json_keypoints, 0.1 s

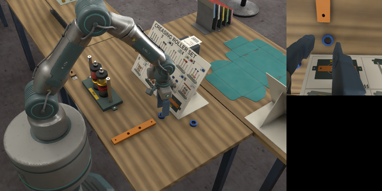R 472 -239 54, -1 1 -100, 45 89 0, 46. Base. Camera -264 -873 1111, 49 50 -71, 71 -70 0
{"arm": {"points": [473.1, -240.0, 174.0, 457.0, -268.5, 53.9, 487.0, -209.4, 54.1]}, "base": [0.0, 0.0, 0.000]}

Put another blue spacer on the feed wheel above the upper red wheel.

{"arm": {"points": [473.3, -237.4, 173.6, 457.2, -266.0, 53.5, 487.2, -206.9, 53.7]}, "base": [-0.1, -0.1, 0.000]}
